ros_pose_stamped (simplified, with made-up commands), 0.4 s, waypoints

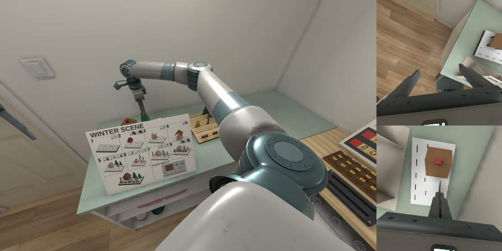R 738 -327 141, 0 0 -100, 94 -35 0, 2. L 684 161 308, -1 0 -100, 9 -100 -1, 128. Base. Head -47 44. Camera 114 -60 633, 49 -53 -70, -73 -68 0
right_pose: {position: {x: 0.7382, y: -0.3269, z: 0.1415}, orientation: {x: 0.822, y: 0.569, z: 0.000, w: 0.000}}
right_gripper: {position: 0.0021}
left_pose: {position: {x: 0.6842, y: 0.1611, z: 0.3076}, orientation: {x: -0.999, y: -0.044, z: 0.003, w: 0.002}}
left_gripper: {position: 0.1280}
base: {forward: 0.0000, left: 0.0000, turn_left: 0.000}
head: {pan: -0.822, tilt: 0.769}

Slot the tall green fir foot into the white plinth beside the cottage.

right_pose: {position: {x: 0.7390, y: -0.3261, z: 0.1335}, orientation: {x: 0.820, y: 0.572, z: 0.004, w: 0.001}}
right_gripper: {position: 0.0000}
left_pose: {position: {x: 0.6837, y: 0.1600, z: 0.3084}, orientation: {x: -0.999, y: -0.044, z: 0.002, w: 0.003}}
base: {forward: 0.0001, left: -0.0004, turn_left: 0.001}
head: {pan: -0.819, tilt: 0.769}
